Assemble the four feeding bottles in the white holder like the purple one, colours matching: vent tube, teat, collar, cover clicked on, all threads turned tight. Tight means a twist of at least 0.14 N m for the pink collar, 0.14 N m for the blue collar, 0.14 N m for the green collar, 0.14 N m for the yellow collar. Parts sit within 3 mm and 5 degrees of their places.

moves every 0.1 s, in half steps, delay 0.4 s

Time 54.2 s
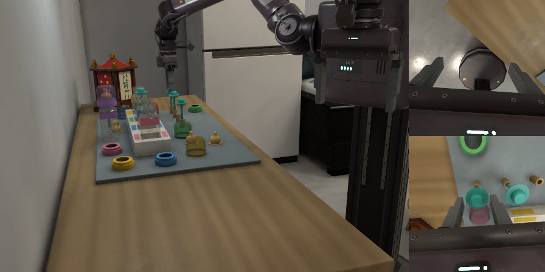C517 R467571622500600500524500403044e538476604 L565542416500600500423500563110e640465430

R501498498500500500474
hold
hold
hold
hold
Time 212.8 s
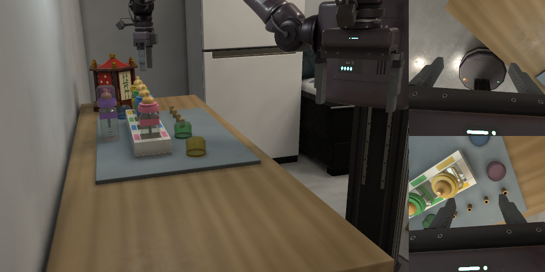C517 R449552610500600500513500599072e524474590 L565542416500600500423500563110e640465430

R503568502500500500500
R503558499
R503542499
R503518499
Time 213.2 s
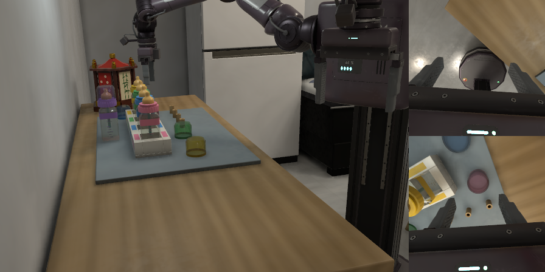C517 R448568617500600500510500599072e522481596 L565542416500600500423500563110e640465430

hold
R503496499
hold
R503504499
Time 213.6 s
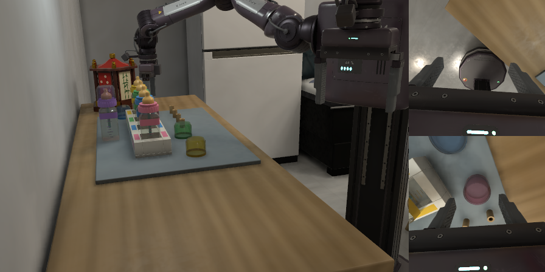C517 R448578617500600500510500599072e521486598 L565542416500600500423500563110e640465430

R502518501
R501532503
R502540501
R502538501
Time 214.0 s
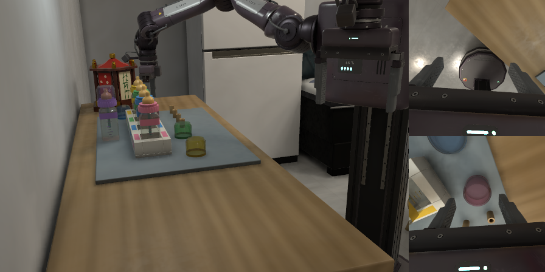C517 R448578617500600500510500599072e521486598 L565542416500600500423500563110e640465430

R503528499
R503516499
hold
hold
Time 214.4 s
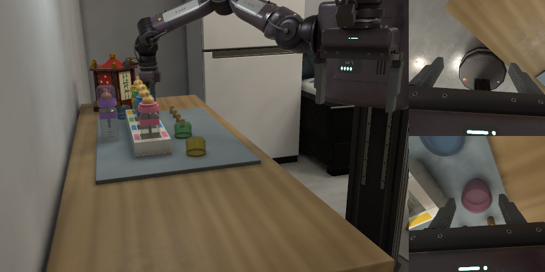C517 R448587618500600500510500599072e519491599 L565542416500600500423500563110e640465430

hold
R504498501502500501476
hold
hold
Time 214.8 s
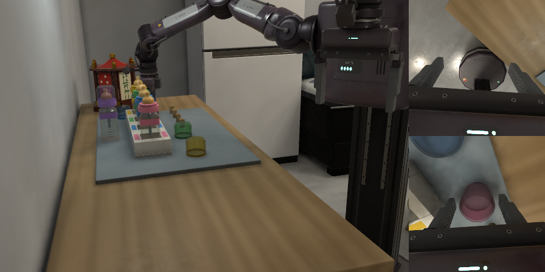C517 R448589617500600500510500599072e519492600 L565542416500600500423500563110e640465430

hold
hold
hold
R503490499
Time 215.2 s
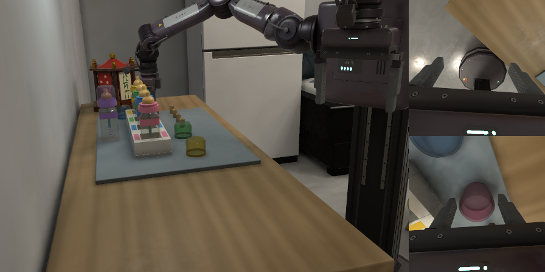C517 R448589618500600501510499599055e519492600 L565542416500600500423500563110e640465430

R503474499500500500495
R502456501
R504442501
R504430501
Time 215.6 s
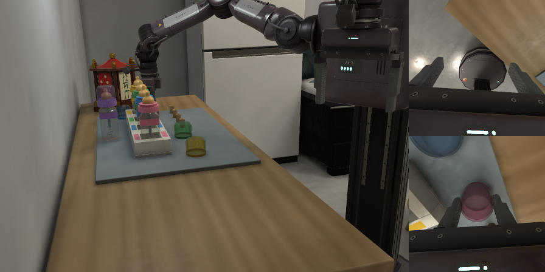C517 R448589617500600501510499599052e519492600 L565542416500600500423500563110e640465430

R504424501e503464478
R503418495e503460473
R506416484498498499500e506460470
R507416468498496499500
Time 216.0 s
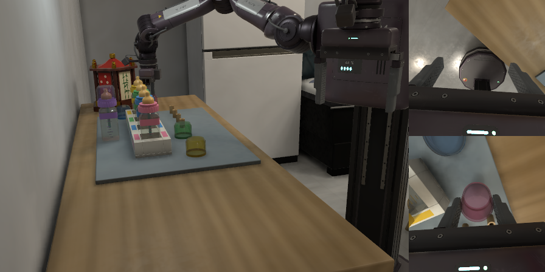C517 R448575618500600501510499599051e521486598 L565542416500600500423500563110e640465430

R511420445500492500500
R514426425500488500500
R513432415500488500500
R514444411500488500500
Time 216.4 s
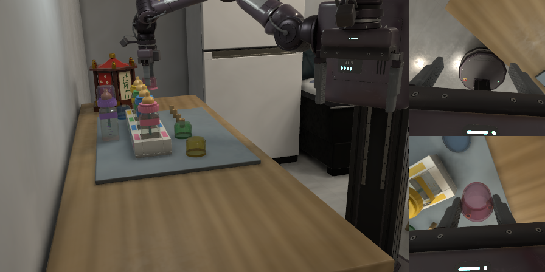C517 R448559614500600500509500600051e523476592 L565542416500600500423500563110e640465430

R515460409498486499500
R515474409498486499500
R514484411500488500500
R514490411499488502500
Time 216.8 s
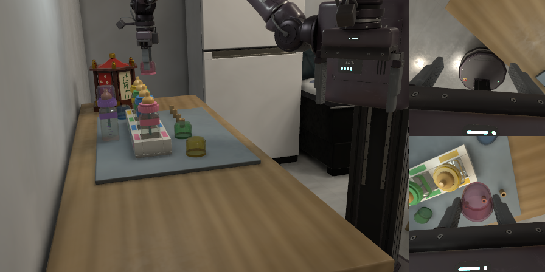C517 R451544593500600501498499600051e529467587 L565542416500600500423500563110e640465430

R514496411497486501500e501490484
R514498411498486499500
R515500409500488500500
R515502409499488502500
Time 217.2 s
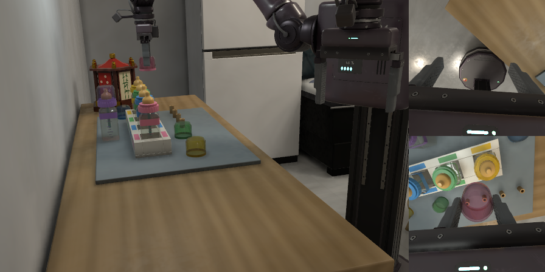C517 R454541573499600501488499599051e531464584 L565542416500600500423500563110e640465430

R516502412499486502500
R514502411498486499500
R515504409498486499500e471508471
R515504409500486500500e471510471
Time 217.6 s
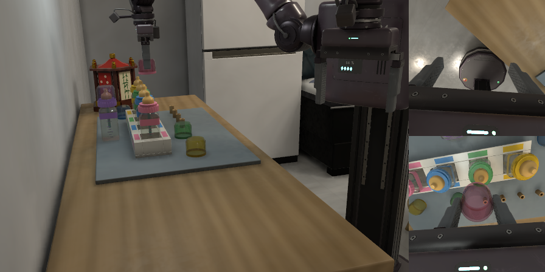C517 R456541555499600501480499598051e530462580 L565542416500600500423500563110e640465430

R514504411500488500500
R513502412499488502500
R514502418497488501500
R512502431498490499500
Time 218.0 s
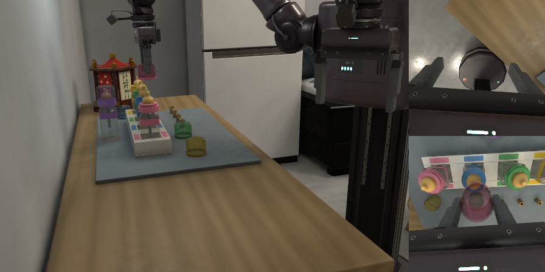C517 R459543533500600501468499595051e525463574 L565542416500600500423500563110e640465430

R508502452500492500500e481510471
R506502473e483512486
R504500491
hold
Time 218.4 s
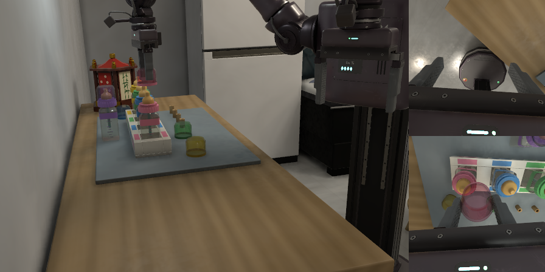C517 R461544516500600501460499592051e522463565 L565542416500600500423500563110e640465430

hold
R504498501
R504506501500500500490
R503528502
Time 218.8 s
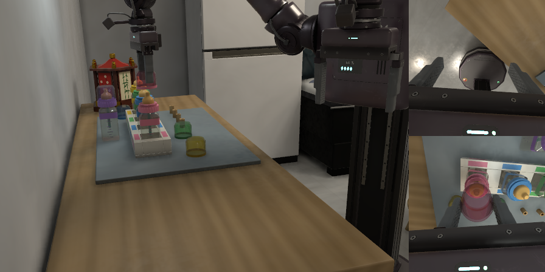C517 R461544514500600500459500591051e520464564 L565542416500600500423500563110e640465430

R502546501
R502546501
R502534501
R503520499
R504512501
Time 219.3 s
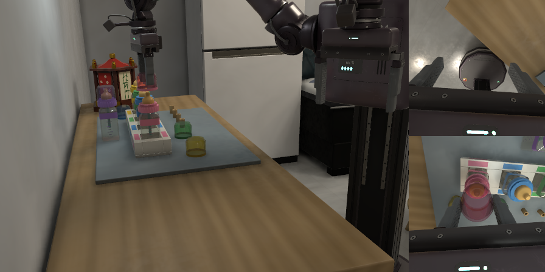C517 R461550514500600500459500591051e518467565 L565542416500600500423500563110e640465430

R504516501
R503524502500500500500
R503524502
R502522501
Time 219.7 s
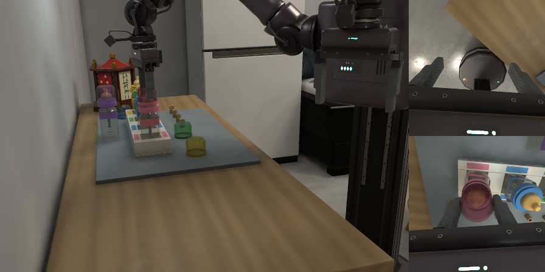C517 R461555514500600500459500591053e516469566 L565542416500600500423500563110e640465430

R503522502
R503518502
R503506502
R503498502
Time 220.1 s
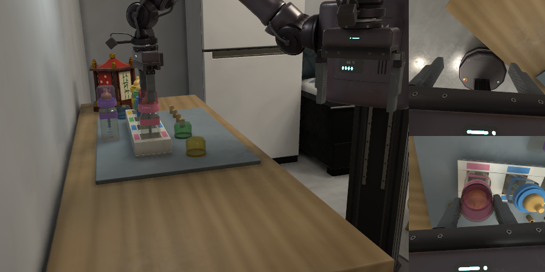C517 R461557514499600500460500591054e515470566 L565542416500600500423500563110e640465430

R503496502
hold
hold
hold
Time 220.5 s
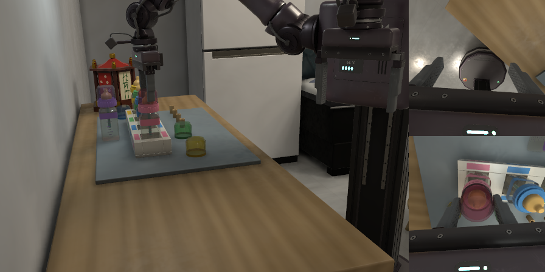C517 R461557514500600500460500591054e515470567 L565542416500600500423500563110e640465430

hold
R503496499500500500518
hold
hold
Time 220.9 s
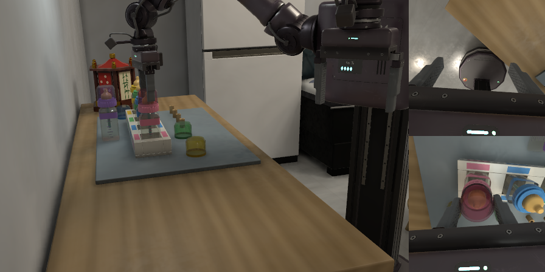C517 R461557514500600500459500591054e515470567 L565542416500600500423500563110e640465430

hold
hold
hold
hold
R504484501
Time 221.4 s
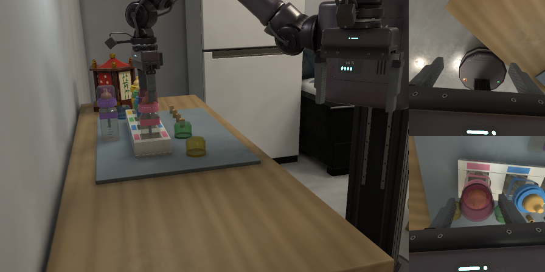C517 R461556514500600500459500591072e515470567 L565542416500600500423500563110e640465430

R504468501
R504456501
R504454501
R507460500500498500500
R514472497500494500500
R529482493500488500500
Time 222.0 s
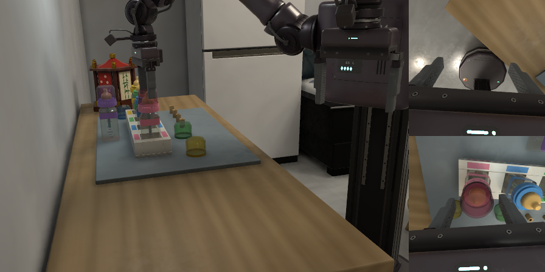C517 R462551514500600500459500591072e517467566 L565542416500600500423500563110e640465430

R544488488502482501500
R551494486502476501500
R556500485500474500500
R557508483498474499500
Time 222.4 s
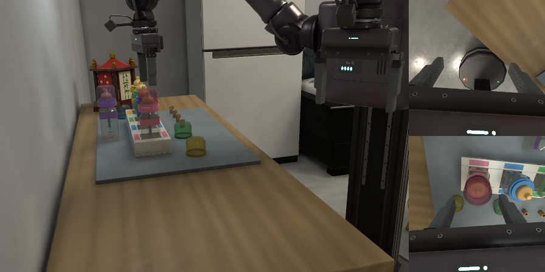C517 R464544513500600500455500589072e520464566 L565542416500600500423500563110e640465430

R556518485500474500500
R556538485500476500500
R557556483500476500500e477526509
R553570485500476500500e468534505
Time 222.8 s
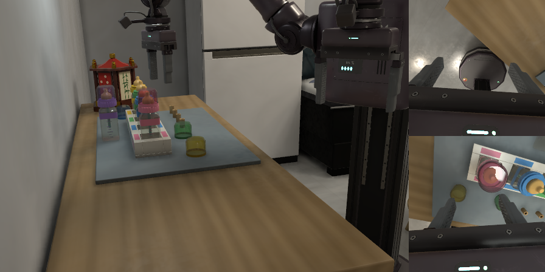C517 R474544510499600500441500581072e523463570 L565542416500600500423500563110e640465430

R548578486500478500500
R538580490498482499500
R526578493498488499500
R514568497
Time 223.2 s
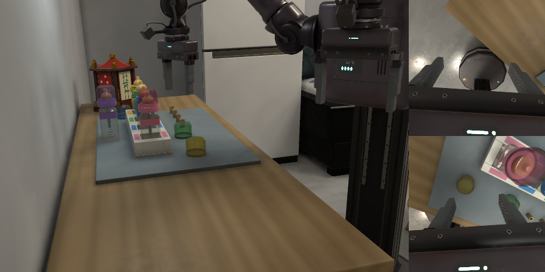C517 R487557506499600500425499566072e519468573 L565542416500600500423500563110e640465430

R506554499
R503532499
R503510502
hold
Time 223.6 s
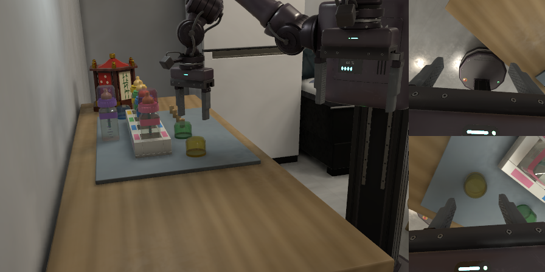C517 R493574504500600500419500559072e513474571 L565542416500600500423500563110e640465430

hold
R501512498
R501528498
R500538500502500501500
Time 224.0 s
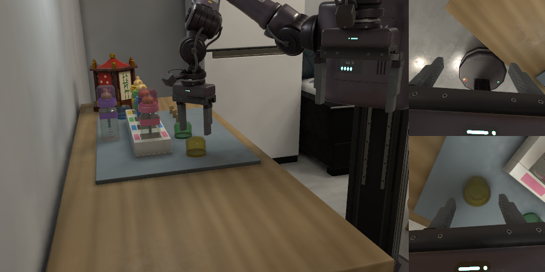C517 R493578504500600500419500559072e511476570 L565542416500600500423500563110e640465430

R502540501
R503532499
R503520502
R502508501
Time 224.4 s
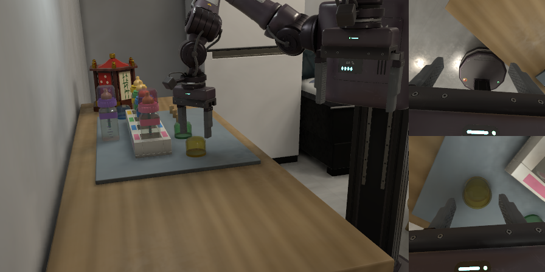C517 R493583504500600500419500559072e510477568 L565542416500600500423500563110e640465430

hold
hold
hold
R502498501500500500476
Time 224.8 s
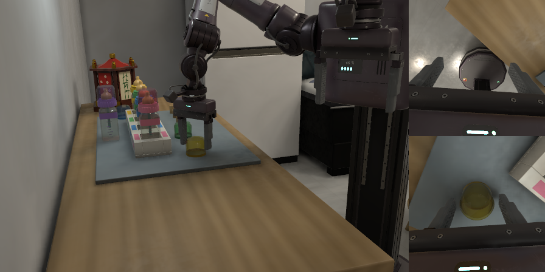C517 R493589504500600500419500559072e508479566 L565542416500600500423500563110e640465430

hold
hold
hold
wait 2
R503486499
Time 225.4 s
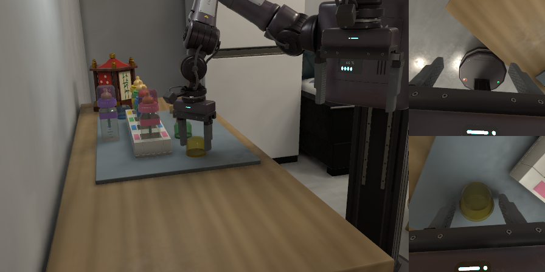C517 R493589504500600500419500559062e508479566 L565542416500600500423500563110e640465430

R503468499
R504450501500500500495
R503436502
R500428507
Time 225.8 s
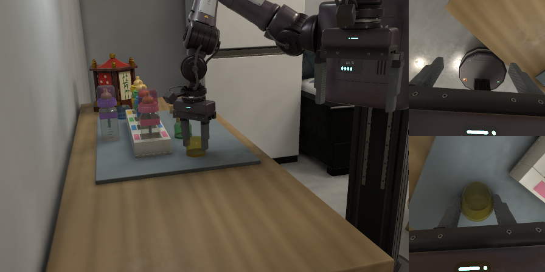C517 R493587504500600500419500559052e508479566 L565542416500600500423500563110e640465430

R494426516
R483428532500500500500
R470434552e531484540
R459442569e533488541
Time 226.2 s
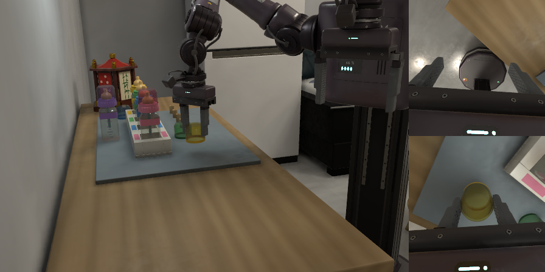C517 R493575504500600500419500559052e512475571 L565542416500600500423500563110e640465430

R455448578e531492540
R454454580e537480527
R454456580e543468512
R454460580e534474506
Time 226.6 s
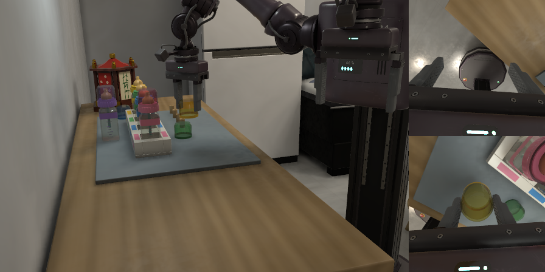C517 R486561515500600500419500559051e519472581 L565542416500600500423500563110e640465430

R454464580e523482506
R453470581e516488501
R453474581e512490496
R454476580e506490492
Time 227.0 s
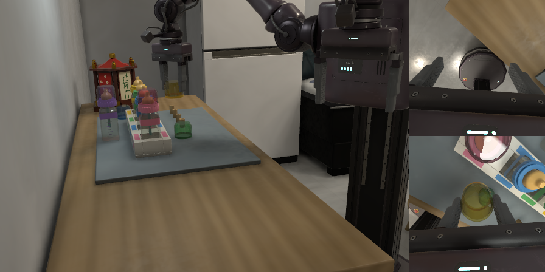C517 R475552532500600500419500559051e528468587 L565542416500600500423500563110e640465430

R454478580e499492487
R455484581e493496486
R454488580e486498481
R454492580
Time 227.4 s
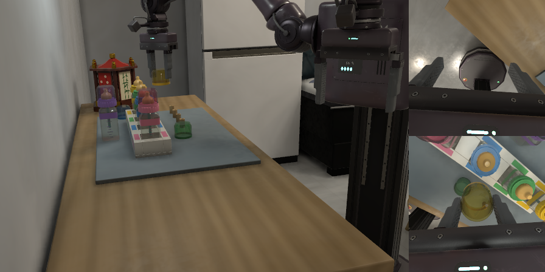C517 R464546550500600500419500559051e531465587 L565542416500600500423500563110e640465430

R454496580
R458498578
R459498571
R467500560
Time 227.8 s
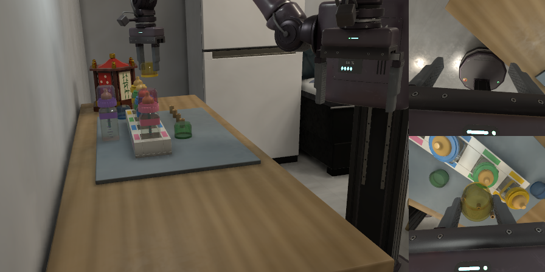C517 R454543568500600500419500559051e529465584 L565542416500600500423500563110e640465430

R479500542
R490498522
hold
hold
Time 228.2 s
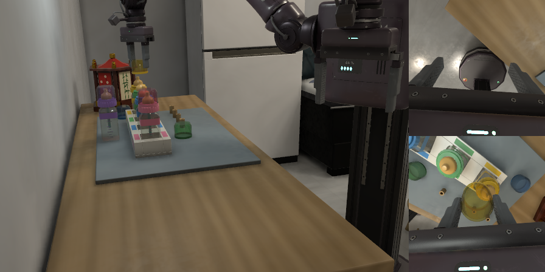C517 R444543584500600500419500559051e523468579 L565542416500600500423500563110e640465430

hold
hold
hold
hold
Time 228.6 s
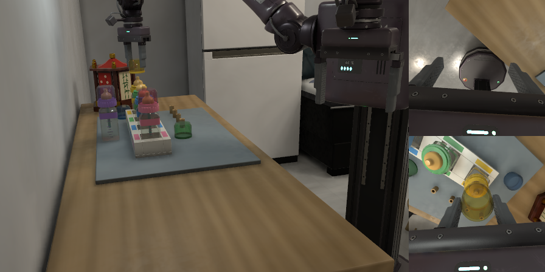C517 R443543586500600500419500559051e521468579 L565542416500600500423500563110e640465430

R503500499
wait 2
R504498501
hold
R504500501500500500490
R504508501
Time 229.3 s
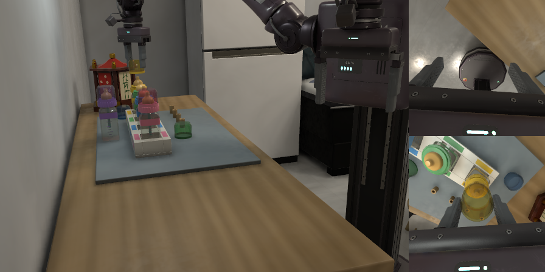C517 R442544586500600500419500559051e521469579 L565542416500600500423500563110e640465430

R504520501
R504532501
R503538499
R503536499
R503528499
R504518501
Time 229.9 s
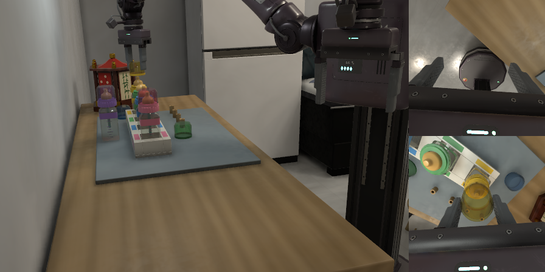C517 R443548586500600500419500559051e521470581 L565542416500600500423500563110e640465430

R504512501
R503512499
R503516499
R503522499
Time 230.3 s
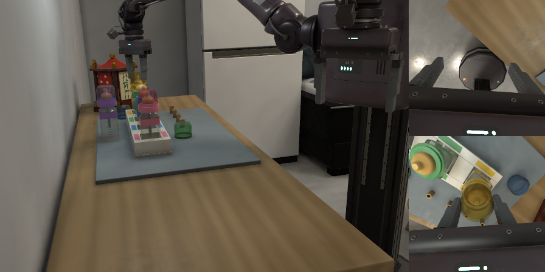C517 R443555586500600500419500559053e520473584 L565542416500600500423500563110e640465430

R503528499
hold
hold
R504514501
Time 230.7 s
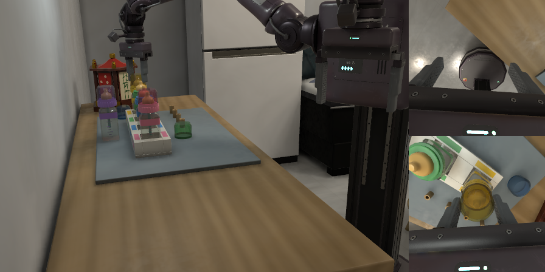C517 R443556586499600501419499559053e520474585 L566542416500600500423500563110e640465430

R504504501
R504502501
hold
hold
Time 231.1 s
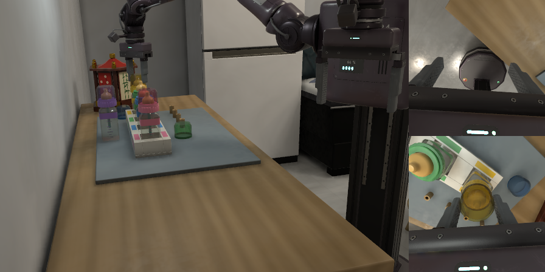C517 R443556586499600501419499559054e520474585 L565542416500600500423500563110e640465430

hold
R503498499500500500500
hold
hold
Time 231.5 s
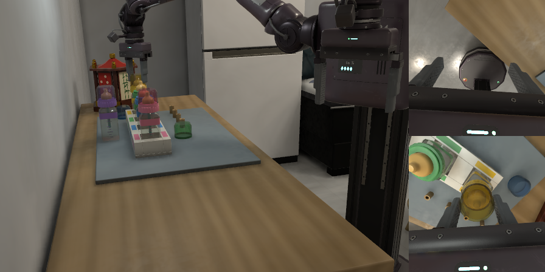C517 R443556586500600500419500559054e520474585 L565542416500600500423500563110e640465430

hold
R504498501500500500518
hold
hold
hold
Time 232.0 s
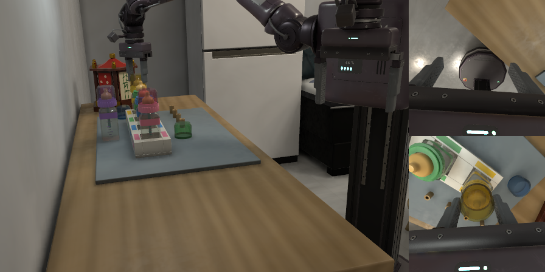C517 R443556586500600500419500559054e520474585 L565542416500600500423500563110e640465430

hold
hold
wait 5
R503486499
R504470501
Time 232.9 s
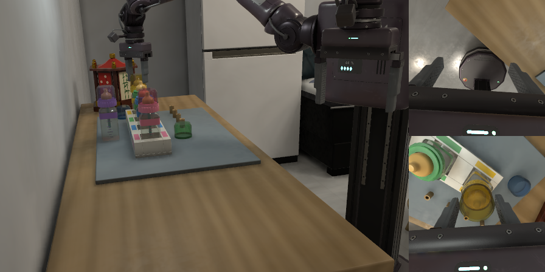C517 R443556586500600500419500559071e520474585 L565542416500600500423500563110e640465430

R504458501
R503454502
R498460506
R490468515
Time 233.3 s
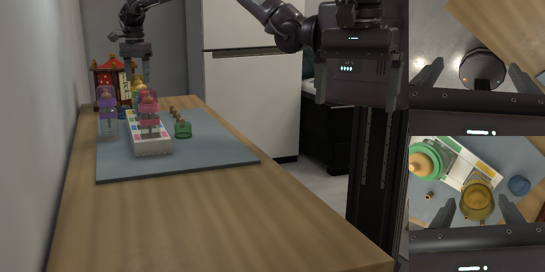C517 R443553586500600500419500559072e520472584 L565542416500600500423500563110e640465430

R476482532
R462492549
R453508563
R449520565
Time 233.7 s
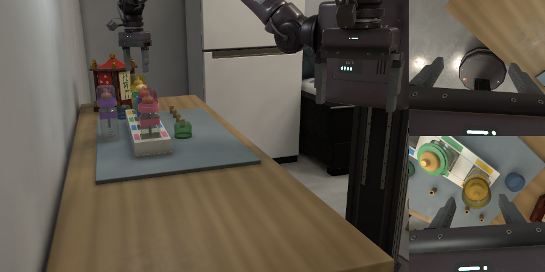C517 R442545587500600500419500559072e520470579 L565542416500600500423500563110e640465430

R451538563499500502500
R456556559
R469570547
R482578531
